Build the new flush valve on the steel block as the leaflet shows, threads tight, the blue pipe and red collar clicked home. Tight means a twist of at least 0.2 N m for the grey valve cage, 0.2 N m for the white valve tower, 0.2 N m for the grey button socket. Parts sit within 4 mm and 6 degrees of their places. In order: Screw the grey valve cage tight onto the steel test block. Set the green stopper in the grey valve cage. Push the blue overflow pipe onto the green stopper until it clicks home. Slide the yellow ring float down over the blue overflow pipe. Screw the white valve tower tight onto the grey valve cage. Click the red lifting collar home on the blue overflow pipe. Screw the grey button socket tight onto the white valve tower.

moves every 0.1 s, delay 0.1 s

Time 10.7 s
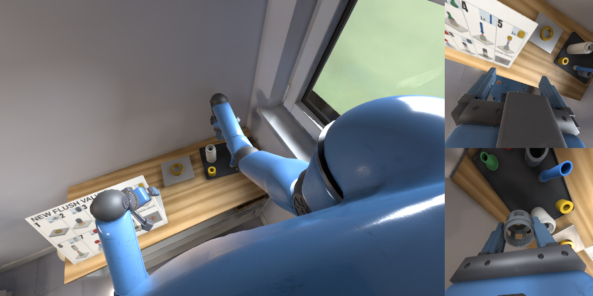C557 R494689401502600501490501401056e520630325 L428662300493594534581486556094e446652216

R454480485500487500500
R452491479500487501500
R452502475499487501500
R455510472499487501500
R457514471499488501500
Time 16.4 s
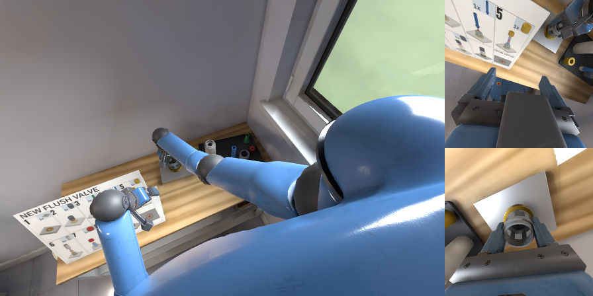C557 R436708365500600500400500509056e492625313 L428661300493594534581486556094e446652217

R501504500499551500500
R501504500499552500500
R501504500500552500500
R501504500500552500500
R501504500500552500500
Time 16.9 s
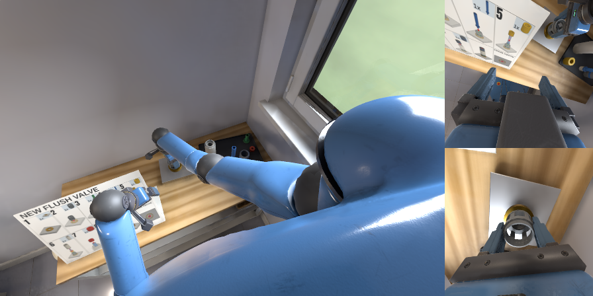C557 R435708365500600500451500587056e492624314 L428661300493594534581486556094e446652217

R501504500500552500500
R501505500499552500500
R501505500499552500500
R501505499500548500513
R501505499499530500500
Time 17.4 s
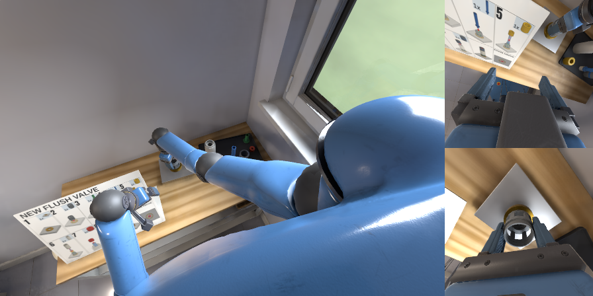C557 R435708365500600501543500590056e491624314 L428661300493594534581486556094e446652217

R501504499499511500500
hold
R500499499500496500500
R501499499500477500500
R501499500501456500500
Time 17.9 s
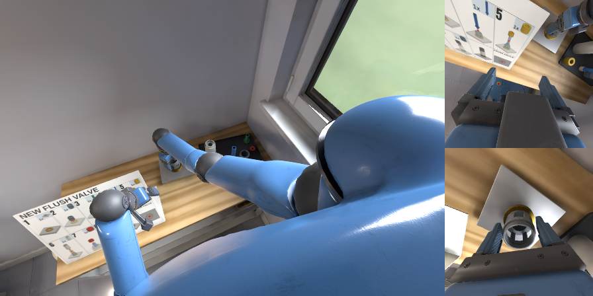C557 R436709364500600499538501593069e491624314 L428661300493594534581486556094e446652216

R500500500500447501500
R500500500500445500500
R500499501500445500500
R500499500500445500500
R500499500500445500500
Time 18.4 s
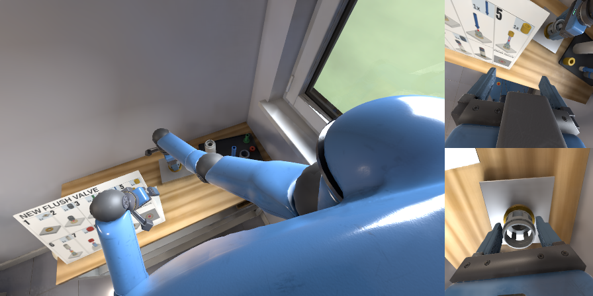C557 R436709365500600500440500580069e492624314 L428661300493594534581486556094e446652216

R501500499500445500500
R500499499500445501500
R500500500500445500500
R500500500500445500500
R500499500500445500500
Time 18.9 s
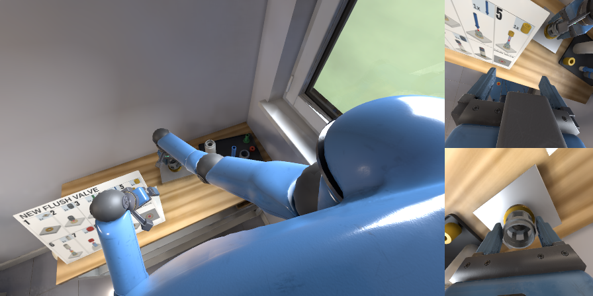C557 R436709364500600500401500488069e492624313 L428661300493594534581486556094e446652216

R501499500500445500500
R500499500500445500500
R500500500500445500500
R500499500500446500500
R501499500500445500500
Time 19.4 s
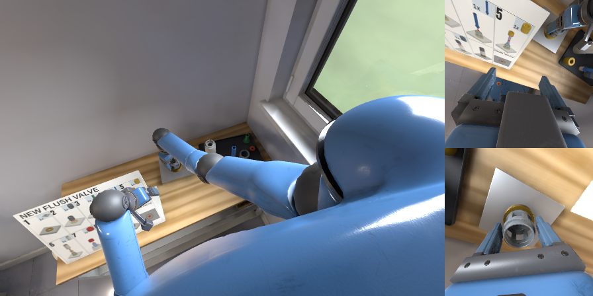C557 R436708365500600500471500404069e492624314 L428661300493594534581486556094e446652216

R501500499500445500500
R500500499500445500500
R500499500500445500500
R500499500500445500500
R500499500500449500500
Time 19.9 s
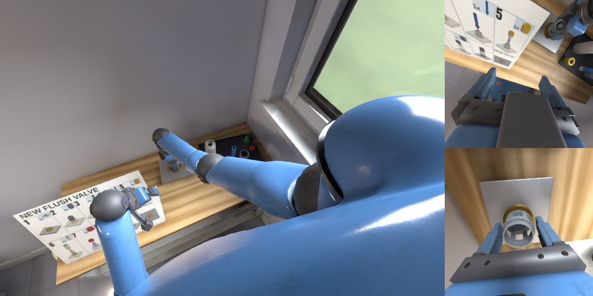C557 R436708364500600500560500420069e492624313 L428661300493594534581486556094e446652216

R500500500500468500500
R500500500
hold
R500499500500500501483
hold
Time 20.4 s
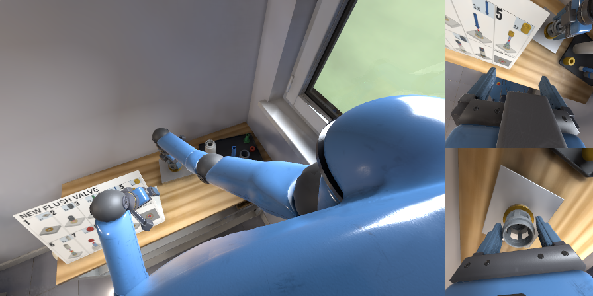C557 R436708364500600500580500441069e492625313 L428661300493594534581486556094e446652216

hold
hold
hold
hold
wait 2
R501501499500524499500
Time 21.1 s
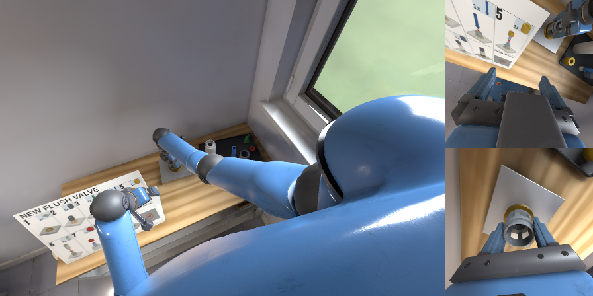C557 R436708365499600500580500441057e492625313 L428661300493594534581486556094e446652216

R501501499500547499500
R501501499500554500500
R501501499500555500500
R501501499499556500500
R501501499499556500500
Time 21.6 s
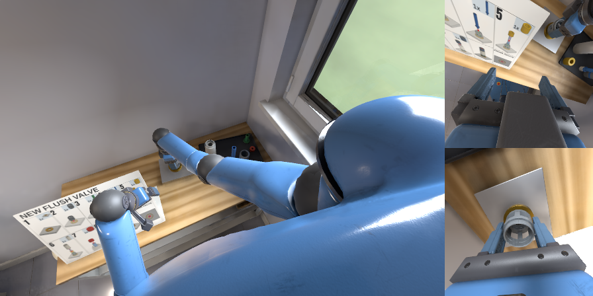C557 R436708365499600500496500400057e492625313 L428662300493594534581486556094e446652216

R501501499499555500500
R501501499499555500500
R501501499499555500500
R501501499499555500500 L501500500
R501501499499555500500
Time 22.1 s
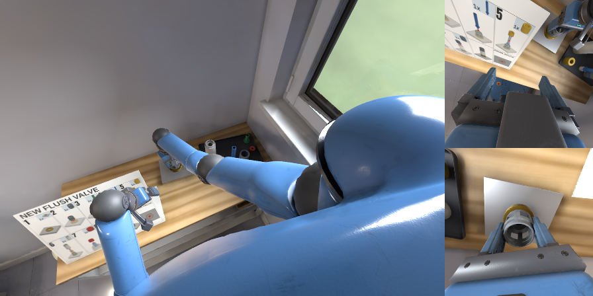C557 R436708365500600500411500454057e492625313 L429662300493594534581486556094e447652216

R501501500499555500500
R501501500500555500500
R501501500500555500500
R501501500500555500500
R501501500500556500500
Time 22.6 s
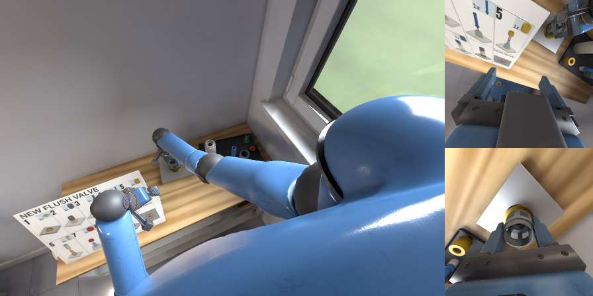C557 R436709365500600500415500553057e492624313 L429662300493594534581486556094e447652216

R501501500500555500500
R501501500500555500500
R501501499500555500500
R501501499500555500500
R501501499500555500500
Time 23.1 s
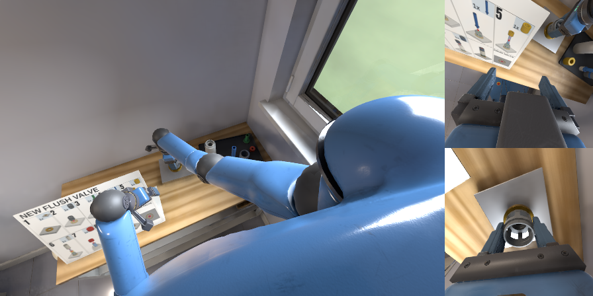C557 R436709364500600500504500600057e492624313 L429662300493594534581486556094e447652216

R501501499500551500512
R501501499500532500500
R501501499500512500500
R501500500500502500500
R500499501500496500500
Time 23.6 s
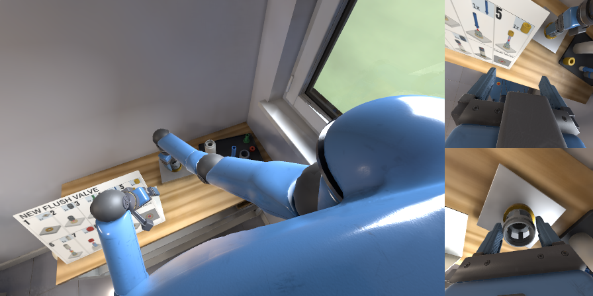C557 R436709364500600500551500586069e492624313 L429662300493594534581486556094e446652216

R499499501500478500500
R499499500500458500500
R500499500500449501500
R500500500500448501500
R500500500500448500500
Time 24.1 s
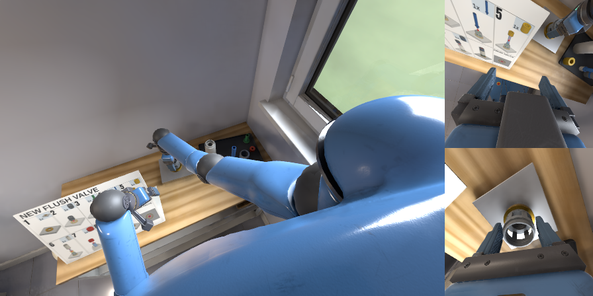C557 R436709364499600500481500598069e492624313 L429662300493594534581486556094e446652216

R500499500500448500500
R500499500500448500500
R500500500500448500500
R500500500500448500500
R500500500500449500500
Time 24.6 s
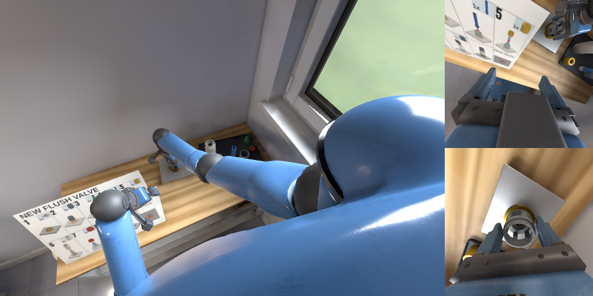C557 R436709364500600500408500538069e492624314 L429662300493594534581486556094e446652216

R500499500500448500500
R500499499500448500500
R501500499500448500500
R501500500500448500500
R500500500500448500500
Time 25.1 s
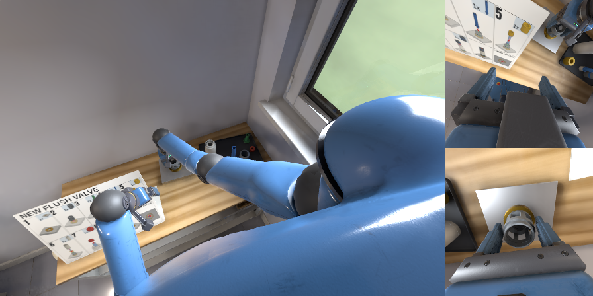C557 R436709364500600500417500444069e492624313 L429662300493594534581486556094e446652216

R500500500500448500500
R500499500500448500500
R500499500500448500500
R500500500500448500500
R500500500500449500500
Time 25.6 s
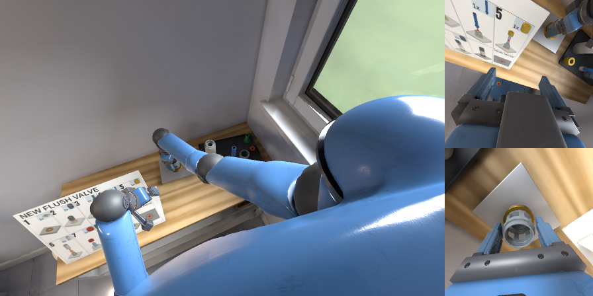C557 R436709364500600500502500400069e492624313 L429662300493594534581486556094e446652216

R500500500500449500500
R500500500500452500500
R500499500500470500500
R500499500500489500500
hold
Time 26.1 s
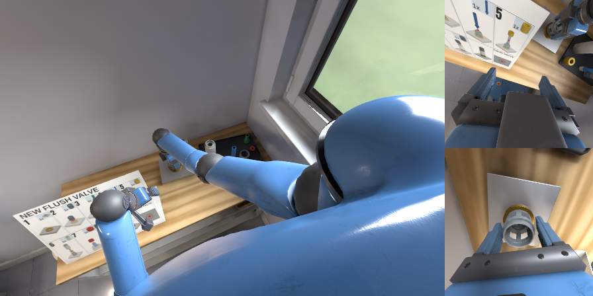C557 R436709364500600500563500422069e492624314 L429662300493594534581486556094e446652216

R500500500500500500483
hold
hold
hold
hold
hold
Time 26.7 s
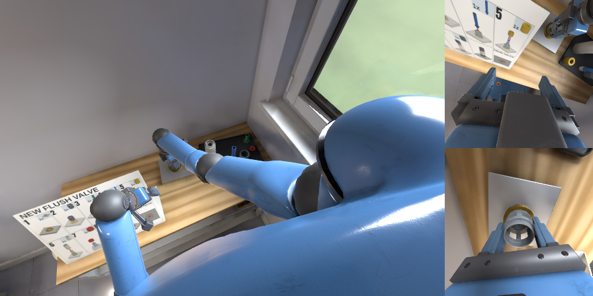C557 R436709365500600500563500422056e492624314 L429662300493594534581486556094e446652216

R501500499500504500500
R501500499500522500500
R501500499500541500500
R501500499500549500500
R501500499500550500500
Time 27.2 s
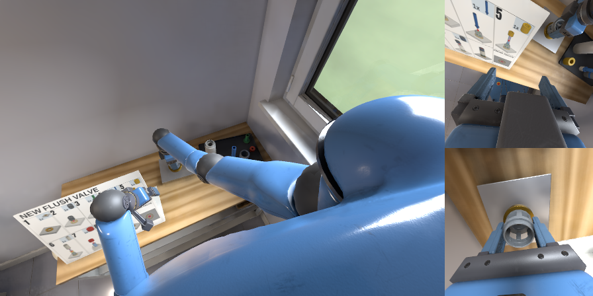C557 R436709364500600500517500401056e492624313 L429662300493594534581486556094e447652216

R501500499500551500500
R501500499500551500500
R501500499500551500500
R501500499500551500500
R501500500500551500500
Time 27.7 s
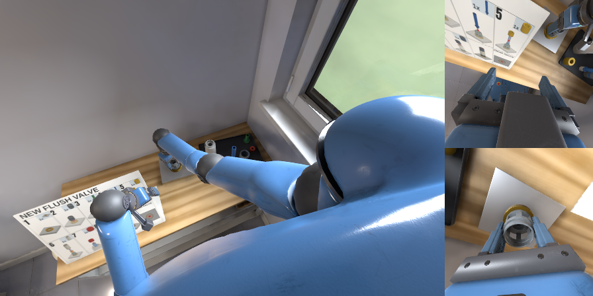C557 R436709364500600500428500430056e492624313 L429662300493594534581486556094e447652216

R501500500500551500500
R501500500500551500500
R501500500500551500500
R501500500500551500500
R501500500500550500500
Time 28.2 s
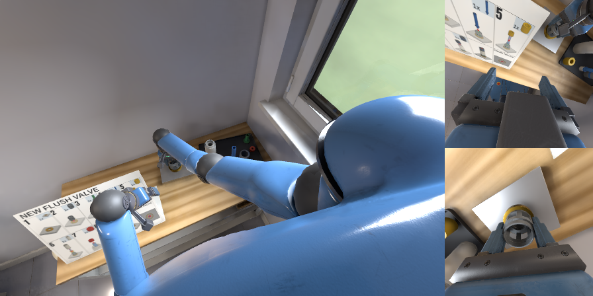C557 R436709364500600500402500520056e492624314 L429662300493594534581486556094e447652216

R501500500500550500500
R501500500500551500500
R501500500500551500500
R501500499500551500500
R501500499499551500500
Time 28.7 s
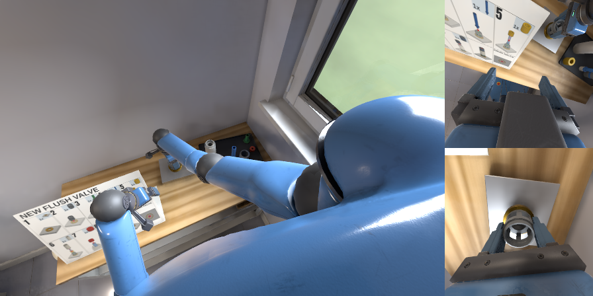C557 R436709364500600500460500592056e492624313 L429662300493594534581486556094e447652216

R501500499499549500500
R501500499500538500500
R501500499499525500500
R501500499499514500500
R501500499500507500500
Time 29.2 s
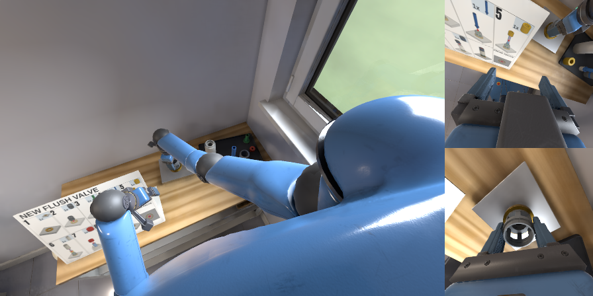C557 R436709364500600500516500599058e492624314 L429662300493594534581486556094e446652216

hold
hold
R500500500500502500512
hold
hold
R500499500
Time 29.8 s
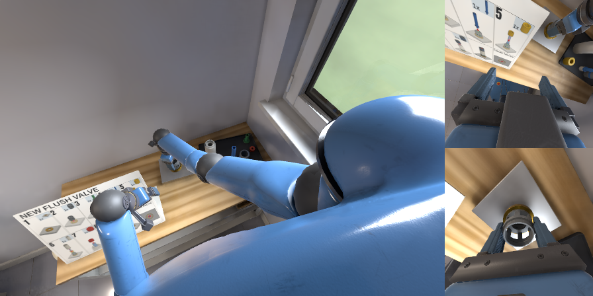C557 R436710364500600500518500598069e492624314 L429662300493594534581486556094e446652216

hold
hold
R500491500
R501480500500500500473
R505467501499498499500
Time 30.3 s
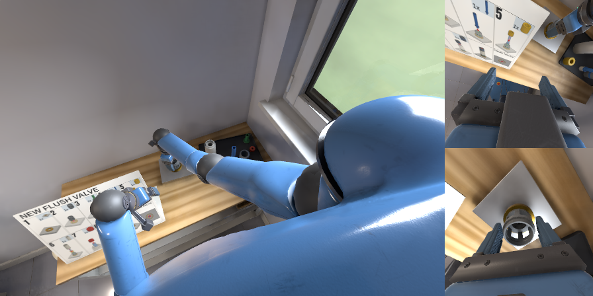C557 R436707364500600500519500598069e494626312 L429662300493594534581486556094e446652216

R511458505499495497500
R526463512499493496500
R540474520499492496500
R548484524499492496500
R551488525499493496500
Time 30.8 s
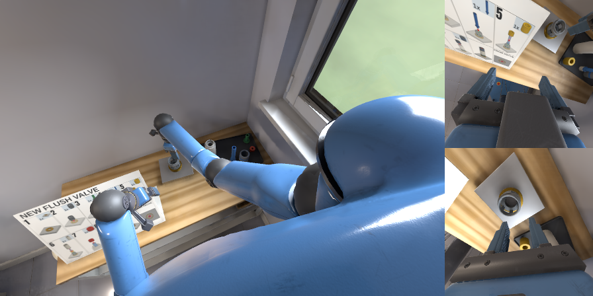C557 R449689371505600499508501600042e502631313 L429662300493594534581486556094e447652216

R551491524499493495500
R550491524499493495500
R551492523500493496500
R551495522500493496500
R551499522500493496500
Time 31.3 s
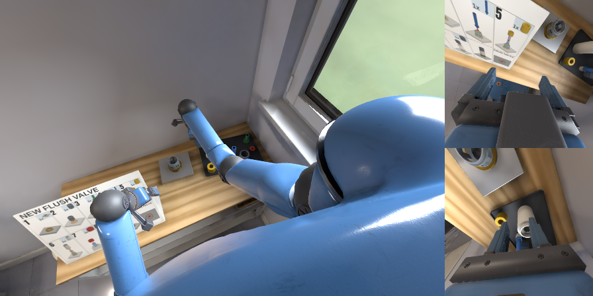C557 R478685384512599499495502600042e513634317 L429662300493594534581486556094e446652216

R551503523501494496500
R550508523501494497500
R550512523501493497500
R549514522501493497500
R549515522501493497500
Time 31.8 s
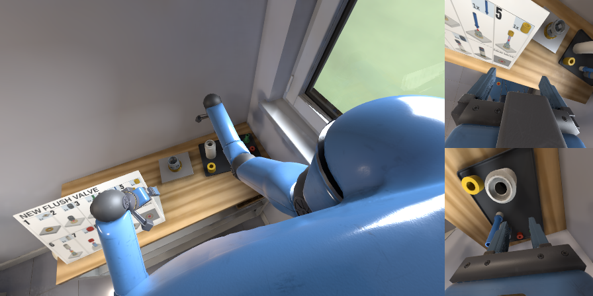C557 R505688396518598502482502598042e523634321 L429662300493594534581486556094e446652216

R549515522502493497500
R549516521502493497500
R548515521501493499500
R544514519501493500500
R530514513501494501500
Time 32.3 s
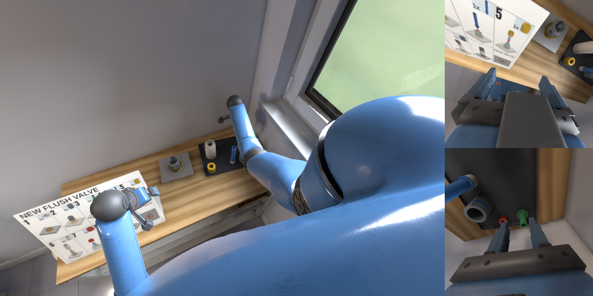C557 R533697408521598506469501595042e533632326 L429662300493594534581486556094e446652216

R514513507500496502500
R505509502
R501505500
R499502500
hold
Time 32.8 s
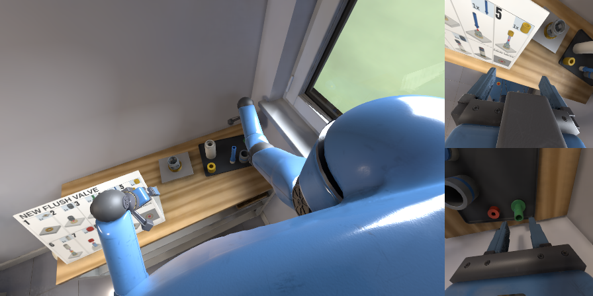C557 R539703410519598507465500594042e535630328 L429662300493594534581486556094e446652216

hold
hold
R499507500500499501500
R498514500
R499516500
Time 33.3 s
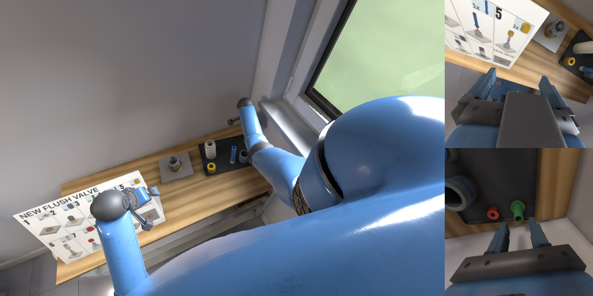C557 R538705411518598507464500593042e535629329 L429662300493594534581486556094e446652216

R499514500
R500510500
R500505500
hold
R500500500
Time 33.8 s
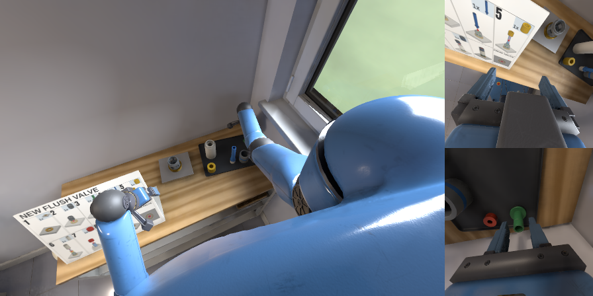C557 R538711411518598507464500593042e535628331 L429662300493594534581486556094e446652216

R500500500500500500475
hold
hold
hold
hold
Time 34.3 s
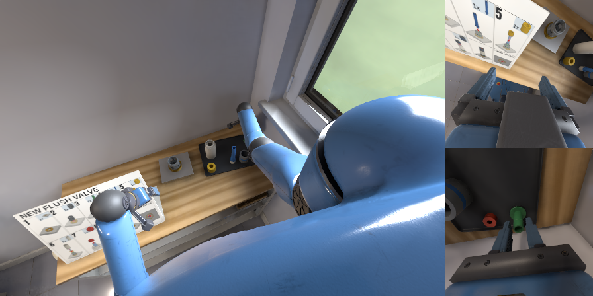C557 R538711411518598507464500593021e535628331 L429662300493594534581486556094e446652216

hold
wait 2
R500492499
R498483499
R487473498501501498500
R474468496501501497500
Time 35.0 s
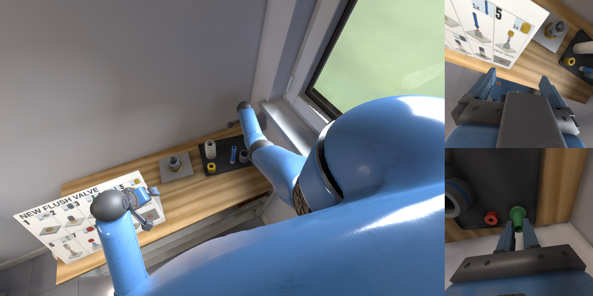C557 R537706411518598507464500593020e534630328 L429662300493594534581486556094e446652216

R464468495501501497500
R458471495
R456473494
R456473494501500500500
R455473493
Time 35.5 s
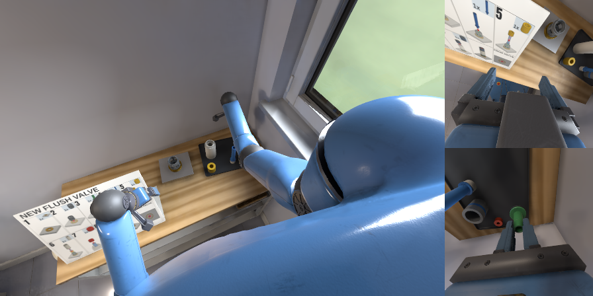C557 R516689408522597509465499594020e524631325 L429662300493594534581486556094e447652216

R456474492
R455474491500501501500
R455475490501501501500
R455478487
R454481484
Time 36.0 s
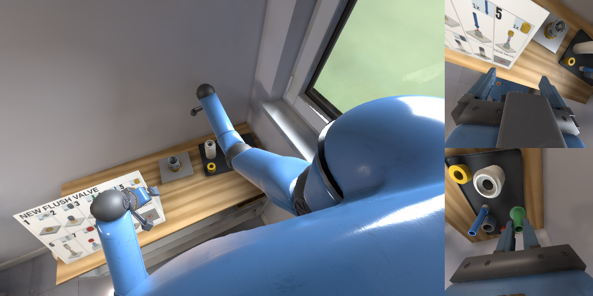C557 R491675403521597510466497594020e512627325 L429662300493594534581486556094e446652216

R455487479
R456493474499501501500
R457499471
R458502469
R459504467499500501500
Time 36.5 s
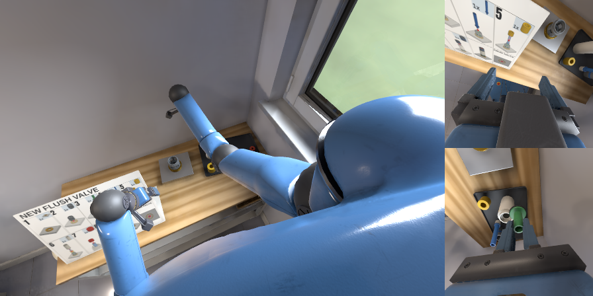C557 R466671390521597510467498594020e500625320 L429662300493594534581486556094e446652216

R460505467
R460506467499500501500
R461507466499501501500
R463510467499501501500
R467513471
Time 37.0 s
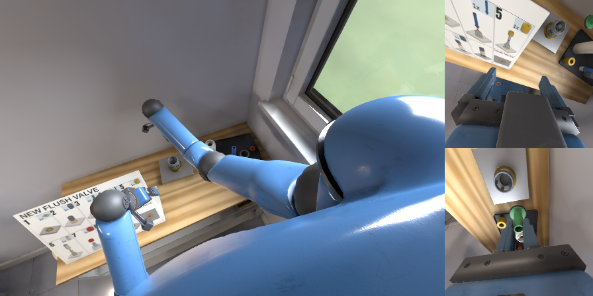C557 R444674372520598508468499595020e491624313 L429662300493594534581486556094e446652216

R479515482499500501500
R492516492
R499512498
R501506500
R501502501
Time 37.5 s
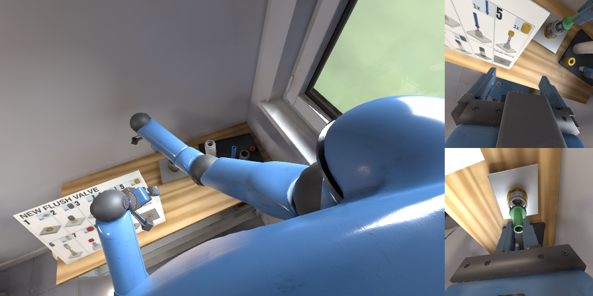C557 R436682365519598507468500595020e488623311 L429662300493594534581486556094e446652216

R500500500
hold
hold
R500507500
R501515500
